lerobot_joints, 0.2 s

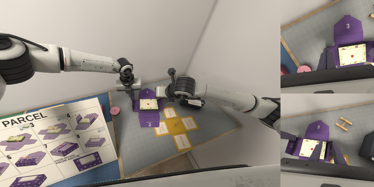R joints 58 47 -70 123 -139 82 76, 500 -165 922, 53 7 -84, -7 -99 -12, 36. L joints 101 6 -122 76 -75 56 60, 533 0 888, 13 -9 -99, -9 -99 8, 1. Torso joints 397. Base. Camera 148 -8 1364, 66 -7 -75, -11 -99 0
{"right_j1.pos": 57.6, "right_j2.pos": 47.3, "right_j3.pos": -69.6, "right_j4.pos": 122.6, "right_j5.pos": -139.2, "right_j6.pos": 82.4, "right_j7.pos": 76.1, "right_grip.pos": 28, "left_j1.pos": 101.0, "left_j2.pos": 5.9, "left_j3.pos": -121.9, "left_j4.pos": 76.0, "left_j5.pos": -75.2, "left_j6.pos": 55.7, "left_j7.pos": 60.1, "left_grip.pos": 0, "t1.pos": 397.0, "forward.pos": 0.0, "left.pos": 0.0, "turn_left.pos": 0.0}

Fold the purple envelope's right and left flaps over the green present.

{"right_j1.pos": 53.7, "right_j2.pos": 51.6, "right_j3.pos": -69.1, "right_j4.pos": 128.4, "right_j5.pos": -142.6, "right_j6.pos": 75.0, "right_j7.pos": 76.4, "right_grip.pos": 28, "left_j1.pos": 101.0, "left_j2.pos": 5.9, "left_j3.pos": -121.9, "left_j4.pos": 76.0, "left_j5.pos": -75.2, "left_j6.pos": 55.7, "left_j7.pos": 60.1, "left_grip.pos": 0, "t1.pos": 397.0, "forward.pos": 0.0, "left.pos": 0.0, "turn_left.pos": 0.0}
